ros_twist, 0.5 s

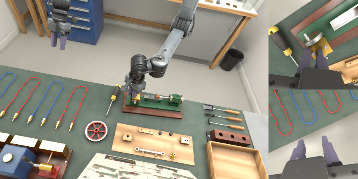R 357 -280 201, 42 0 -91, 0 -100 0, 40. L 381 158 97, -1 -1 -100, 42 91 -1, 16. Base. Camera 858 271 768, -60 -14 -79, -38 91 13

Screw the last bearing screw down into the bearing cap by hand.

right_twist: {linear: {x: 0.000, y: 0.000, z: 0.000}, angular: {x: 0.00, y: 0.00, z: 0.00}}
right_gripper: {position: 0.040}
left_twist: {linear: {x: 0.000, y: 0.001, z: 0.000}, angular: {x: 0.01, y: 0.00, z: 2.12}}
left_gripper: {position: 0.016}
cmd_vel: {linear: {x: 0.000, y: 0.000}, angular: {z: 0.000}}
